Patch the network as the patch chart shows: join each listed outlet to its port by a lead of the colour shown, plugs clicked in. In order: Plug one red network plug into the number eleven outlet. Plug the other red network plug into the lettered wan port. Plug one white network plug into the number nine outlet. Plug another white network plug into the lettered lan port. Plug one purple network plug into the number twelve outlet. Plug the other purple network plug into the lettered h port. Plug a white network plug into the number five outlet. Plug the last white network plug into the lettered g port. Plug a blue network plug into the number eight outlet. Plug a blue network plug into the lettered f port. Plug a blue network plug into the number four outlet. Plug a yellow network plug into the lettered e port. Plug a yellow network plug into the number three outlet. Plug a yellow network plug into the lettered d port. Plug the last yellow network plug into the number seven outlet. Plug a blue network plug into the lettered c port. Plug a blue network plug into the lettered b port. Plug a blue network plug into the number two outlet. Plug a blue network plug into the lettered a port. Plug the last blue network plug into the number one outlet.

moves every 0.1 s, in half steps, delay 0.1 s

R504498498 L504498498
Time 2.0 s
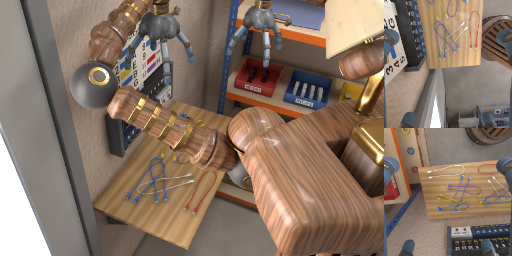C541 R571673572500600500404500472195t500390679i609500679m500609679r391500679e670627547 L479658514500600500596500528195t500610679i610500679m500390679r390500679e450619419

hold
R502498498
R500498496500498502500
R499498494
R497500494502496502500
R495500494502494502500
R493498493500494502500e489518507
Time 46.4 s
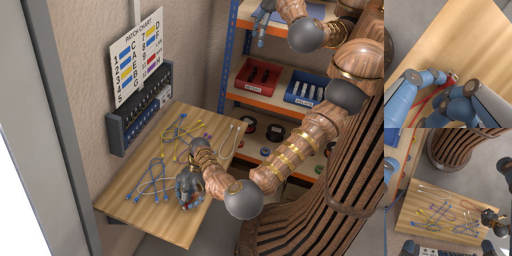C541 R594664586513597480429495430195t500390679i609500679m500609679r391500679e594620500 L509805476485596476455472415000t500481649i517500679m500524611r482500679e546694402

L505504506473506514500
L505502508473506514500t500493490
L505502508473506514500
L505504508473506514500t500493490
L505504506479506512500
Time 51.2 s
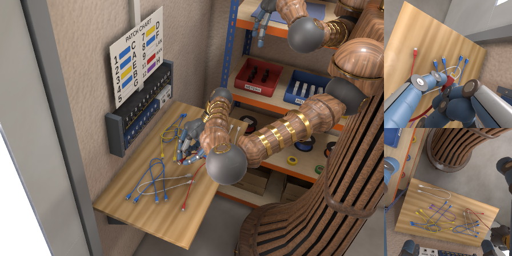C541 R595664586513597479429495430195t500390679i609500679m500609679r391500679e594620500 L504747490454585474444450434000t500481650i514498682m500523611r486499682e532666407

L517398529512518503500
L513400533512518503500
L511402537512520503500
Re498504502 L511402539512522503500e513452483
L510402541512522505500e513452485
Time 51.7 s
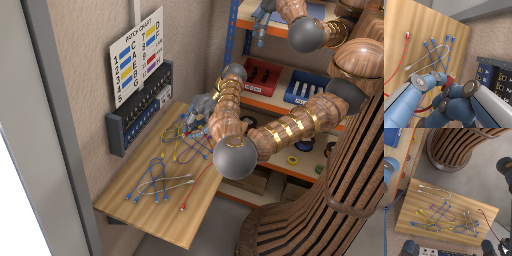C541 R595664586513597479429495430195t500390679i609500679m500609679r391500679e594620500 L508719498449586493434456440000t500481649i514498682m500523611r486499682e535652400

L510402543512522505500
L510406547510522505500
L511412551510522505500
L513426559510524505500
L518440571511526507500
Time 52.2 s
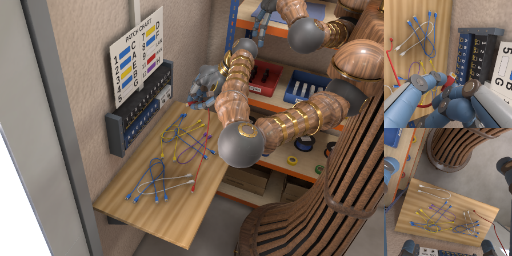C541 R595664586513597480429495430195t500390679i609500679m500609679r391500679e594620500 L510693511446583513424458450000t500481650i514498682m500523611r486499682e537640399

L521460582509526507500e475492534
L526476592509524507500
L529484598509524507500
L529488600509526507500
L529488602509526507500
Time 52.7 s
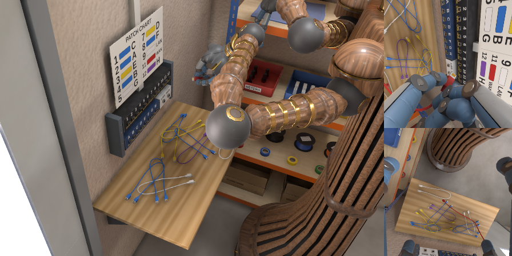C541 R595664586513597480429495430195t500390679i609500679m500609679r391500679e594620500 L515683532446578531417457465000t500481649i514498682m500523611r486499682e528638412

L529488600507526507500
L529494596507522507500e472502571
L526502590505518508500
L521516574501512506500
L517536555496506504500
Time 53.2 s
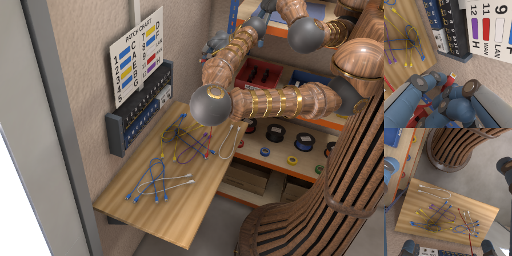C541 R595664586513597480429495430195t500390679i609500679m500609679r391500679e594620500 L523681562450572548414452483000t500481650i514498682m500523611r486499682e519638433

L511558535490502505500
L506574522485502507500
L498580518479500510500
L492580523475500512500
L487576533471500513500
